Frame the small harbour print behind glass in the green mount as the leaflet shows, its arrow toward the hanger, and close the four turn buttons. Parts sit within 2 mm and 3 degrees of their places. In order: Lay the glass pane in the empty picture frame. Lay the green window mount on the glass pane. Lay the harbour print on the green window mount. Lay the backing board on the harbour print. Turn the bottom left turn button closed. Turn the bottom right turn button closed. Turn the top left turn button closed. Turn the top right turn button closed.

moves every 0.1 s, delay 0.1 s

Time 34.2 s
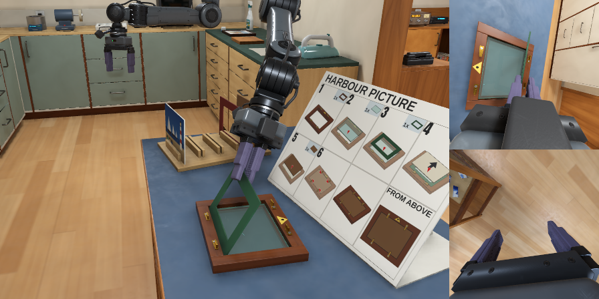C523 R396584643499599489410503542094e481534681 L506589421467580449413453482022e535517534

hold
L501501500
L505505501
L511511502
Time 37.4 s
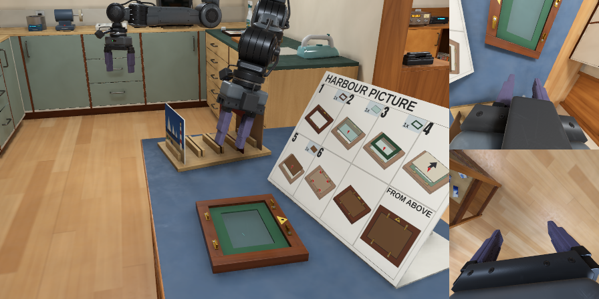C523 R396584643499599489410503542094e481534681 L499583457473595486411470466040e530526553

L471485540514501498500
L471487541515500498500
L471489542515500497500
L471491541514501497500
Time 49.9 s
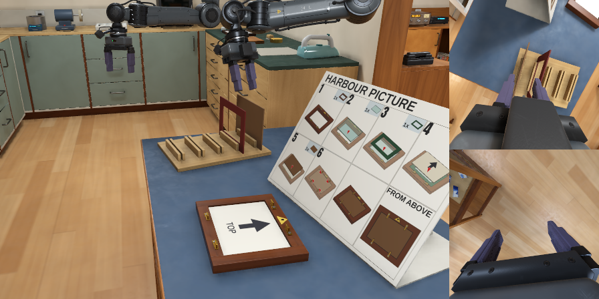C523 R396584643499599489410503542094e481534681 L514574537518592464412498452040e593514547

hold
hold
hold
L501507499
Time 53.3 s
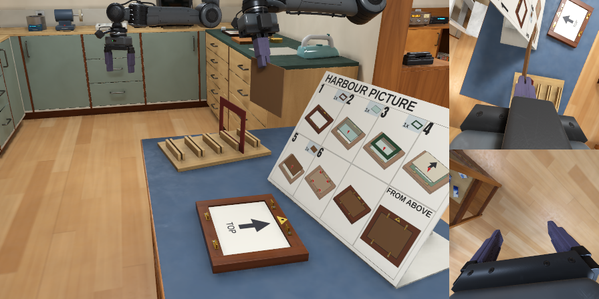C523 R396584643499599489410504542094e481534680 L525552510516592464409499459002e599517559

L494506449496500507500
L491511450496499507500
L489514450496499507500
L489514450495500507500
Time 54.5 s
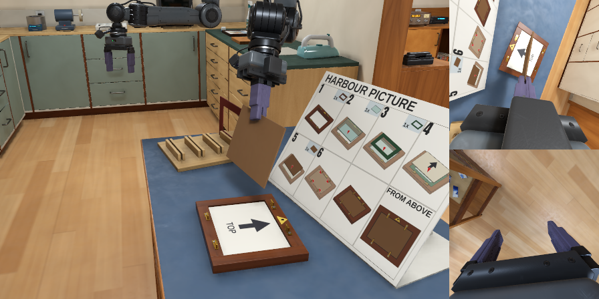C523 R396584643499599489410503542094e481534681 L515568445489586451415466460002e539531560

L490524463496500507500
L491522469496499506500
L493516478497500504500
L495509487498500503500
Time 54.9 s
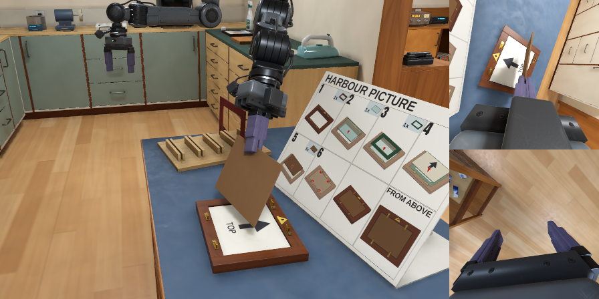C523 R396584642499599489410503542094e481534681 L511579429481582446419456461002e532524548

L497504494
hold
hold
hold
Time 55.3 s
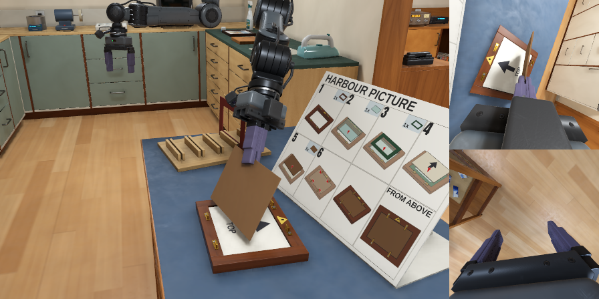C523 R396584643499599489410504542094e481534681 L510582425479581445420453462002e531522544

L499507500
L499513500
L499513500
L499510500501501500500
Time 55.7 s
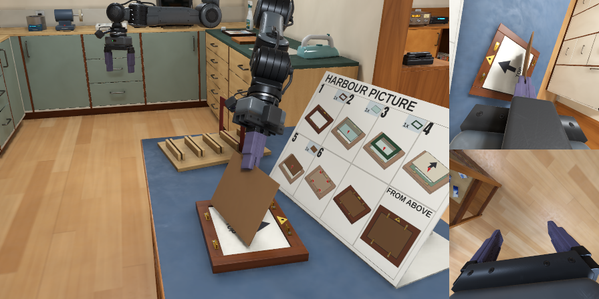C523 R396584643499599489410504542094e481534681 L510585425479581445420453462002e531522544

L499506498501504500500
L498503496500507500500
L495501494500510501500
L493500494500513501500
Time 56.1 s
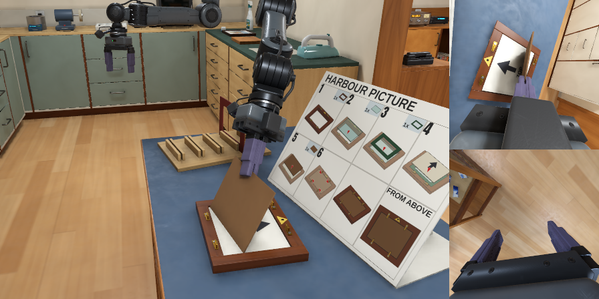C523 R396584643499599489410504542094e481534681 L509588424475581447418453468002e533520541

L493500494500512500500
L494500494500510500538
L496499497500506500500
hold
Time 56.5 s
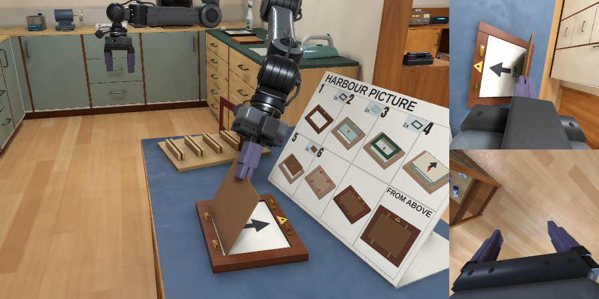C523 R396584642499599489410504542094e481534680 L506588421466581452414453482002e535516533

hold
hold
hold
hold
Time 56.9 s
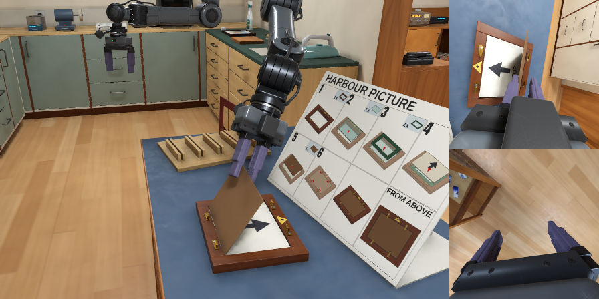C523 R396584642499599489410504542094e481534681 L506588421466581452413453483032e535516533

hold
L501501500
L506506501
L512511502
L516517503
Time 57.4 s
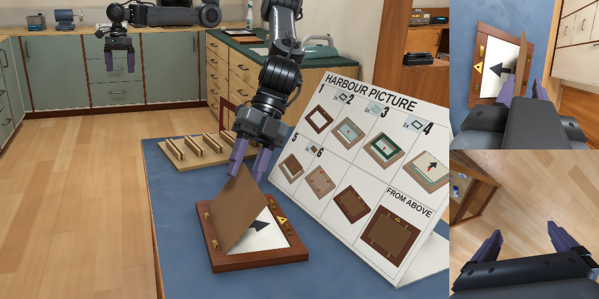C523 R396584642499599489410503542094e481534681 L507589421466581452413453483040e536516533

L517522504
L515525504
L512525502
L507519501
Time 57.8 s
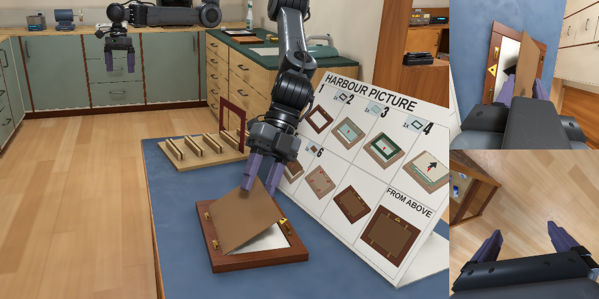C523 R396584643499599489410504542094e481534680 L513597423466581452413453483040e541515530

L505511500
L509507496499499499500e502486486
L506508499e496486487
L498507504501501501500e495491493
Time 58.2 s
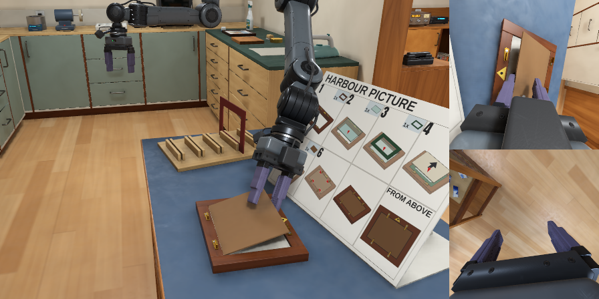C523 R396584643499599489410504542094e481534681 L517604423466581452413453483040e544508523

L497504506e496498499
L503502503e497503504
L506501501e497506506
L507500501e496507507
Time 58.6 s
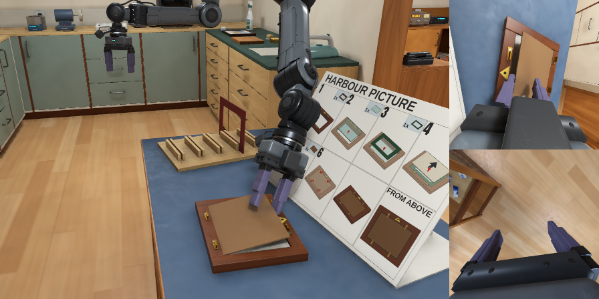C523 R396584643499599489410503542094e481534681 L518606424465581452414453483040e542507522

L507499501e497506507
L504500501
hold
hold
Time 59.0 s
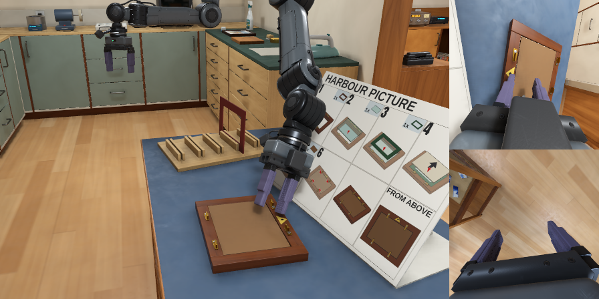C523 R396584643499599489410503542094e481534681 L521606424465581452414453483040e541509524

hold
L501491500
L501481500
L498474501
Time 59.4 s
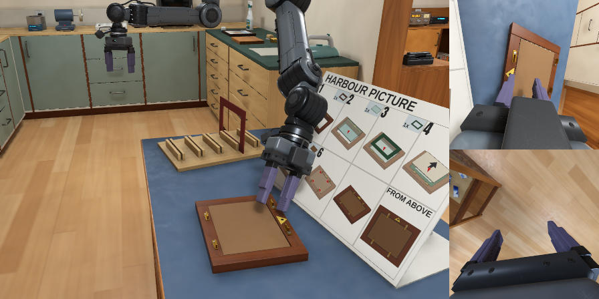C523 R397584642499599489410504542094e481534681 L521603424466581452414453483040e539511526

L499469500
L500472499
L499480500
L499490500
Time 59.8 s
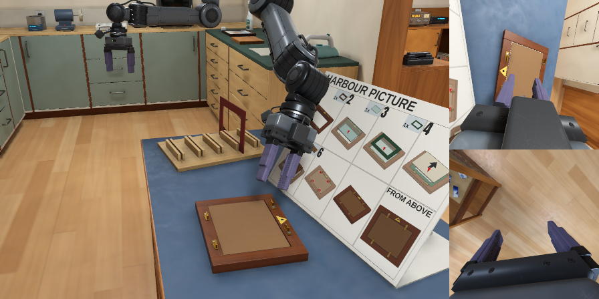C523 R396584642499599489410503542094e481534681 L521591424466581452414453483040e529515534

hold
hold
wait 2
B503499500
B510497499
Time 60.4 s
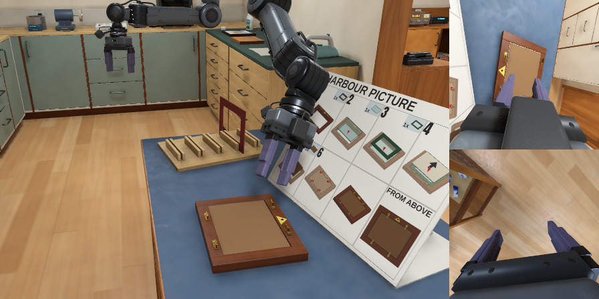C523 R396584643499599489410504542094e481534681 L521590424466581452414453483040e528515535

B520495498
B531492496
L498499499 B541489495
B548487494
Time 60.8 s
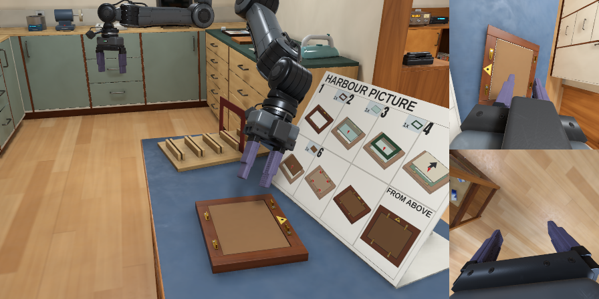C523 R386584641499599489410504543094e473534679 L509590421465581452413453484040e519515533

B554486494
B559485493
B562483493
B562483493
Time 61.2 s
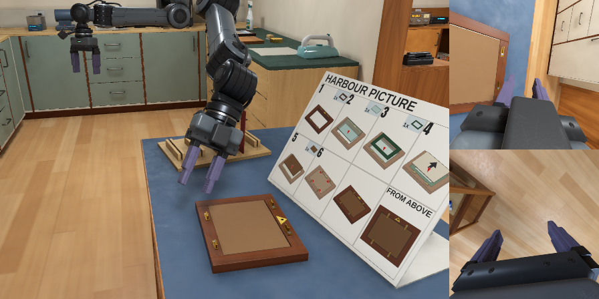C523 R361584637498599489411504545094e450534673 L479590415464581453413453485040e493515527

B561484493
B558485493
B553486493
B546487494
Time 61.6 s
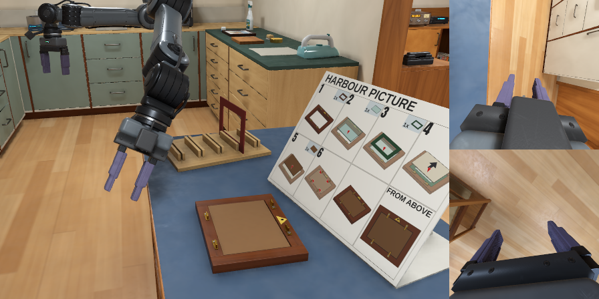C523 R334584633498599489412503547094e423534668 L447590409463581454413453487040e463515520

B538490496
B529492497
B519495498
B508498499
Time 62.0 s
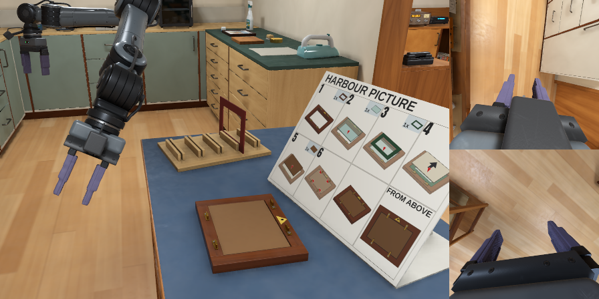C523 R318584632498599489412503548094e406534665 L428590406463581454413453488040e444515517

hold
hold
hold
hold
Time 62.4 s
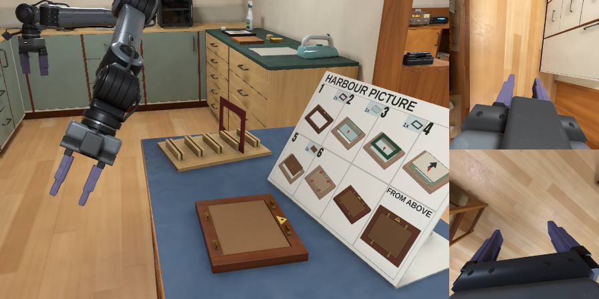C523 R318584632498599489412504548094e404534664 L428590406463581454413453488040e442515516

hold
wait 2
R500502500
R500504500e500504500 L500499500e498504502
R500506500e500507500 Le497508503
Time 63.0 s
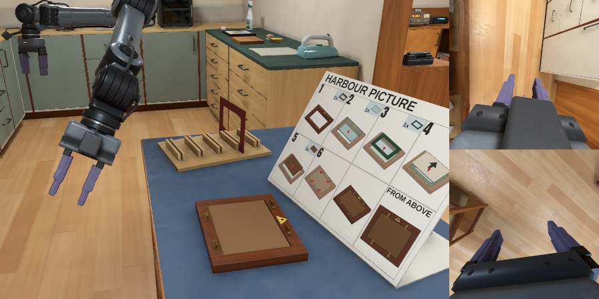C523 R317584632498599489412503548094e404534664 L427590406462581454413453488040e442515516

R500507500e500509500 Le497509503
R500509500e500510500 Le496510503
R500512500e500512500 Le495512503
R500514500e500514500 Le495514504
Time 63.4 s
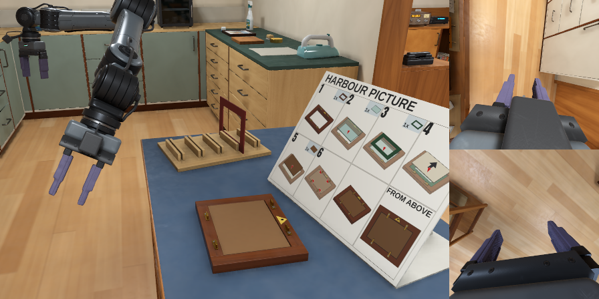C523 R317588632498599489412503548094e404538664 L427590406463581454413453488040e440519517

R500515500e500515500 Le496516504
R500516500e500517500 Le496517503
R500517500e500518500 Le496518503
R500519500e500519500 Le496519503
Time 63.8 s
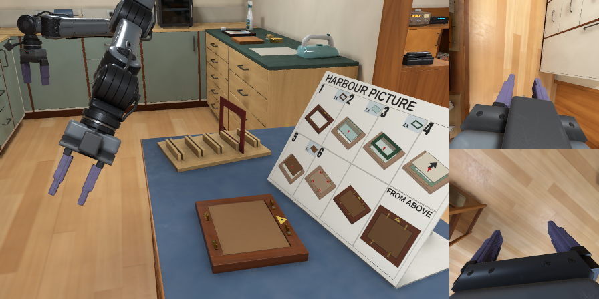C523 R317595632498599489412503548094e404544664 L427590406463581454413453488040e438526519

R500520500e500520500 Le496519503
R500521500e500520500 Le496520502
R500521500e500520500 Le497520501
R500521500e500520500 Le498520501
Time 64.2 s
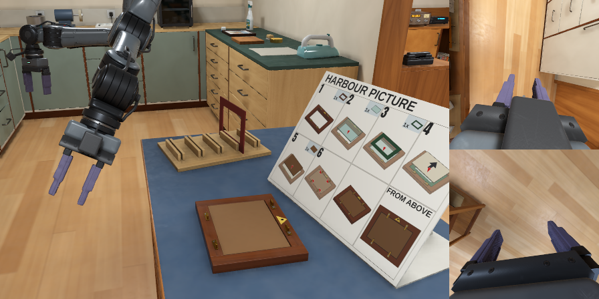C523 R317604632498599489412503548094e404553664 L427590406463581454413453488040e436535520

R500522500e500520500 Le498519501
R500522500e500520500 L500500500e498519500
R500521500e501520500 Le499519500
R500521500e501520500 Le500519499
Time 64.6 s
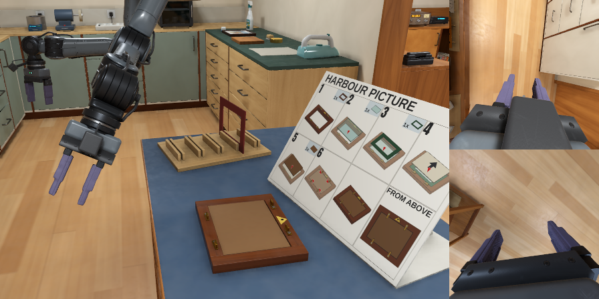C523 R317612632498599489412504548094e404562664 L428590406463581454413453488040e435544521

R500521500e500520500 Le500519499
R500519500e500520500 Le500519498
R500518500e500520501 Le501519498
R500517500e500520501 Le501519498
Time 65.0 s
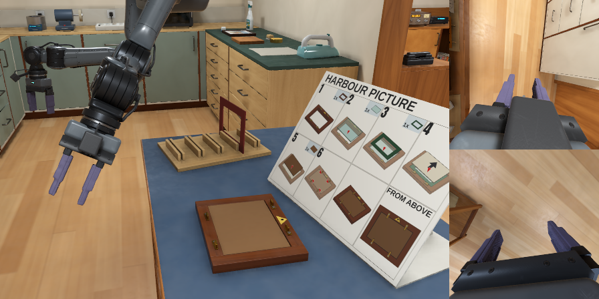C523 R317622632498599489412504548094e404571664 L427590406463581454413453488040e435552520

R500516500e500520501 Le501519497
R500514500e499518501 Le501517497
R500512500e500514501 L500501500e501513497
R500511500e500511500 Le501510498
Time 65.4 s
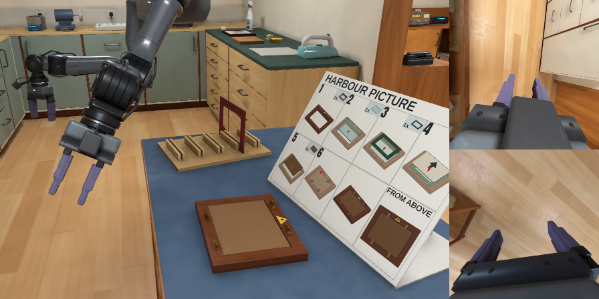C523 R317630632498599489412504548094e404580664 L427590406463581454413453488040e436560519

R500509500e500509500 Le501508498
R500507500e500507500
R500505500e500504500
R500503500
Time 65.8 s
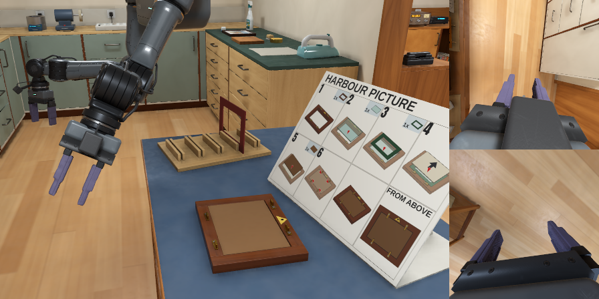C523 R317634632498599489412504548094e404584664 L428590406463581454413453488040e436564519

hold
hold
hold
Le503503501
hold
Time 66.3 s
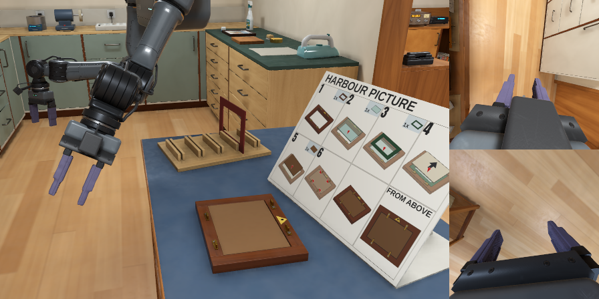C523 R317634632498599489412503548094e404584664 L427590406463581454413453488040e436565518

Le508504500
hold
Le508503499
Le510503498
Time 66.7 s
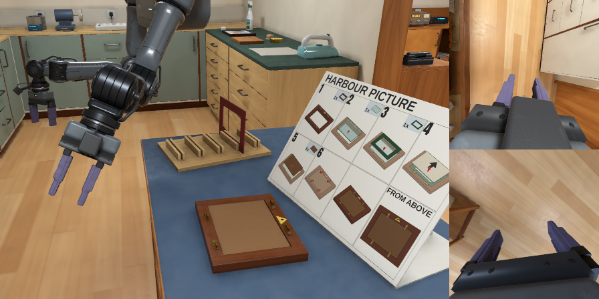C523 R317634632498599489412504548094e404584664 L427590406463581455412453488040e439566519

L508502502501500499476
L523506507505501496500
L538511511509501493500
L548512513511501491500
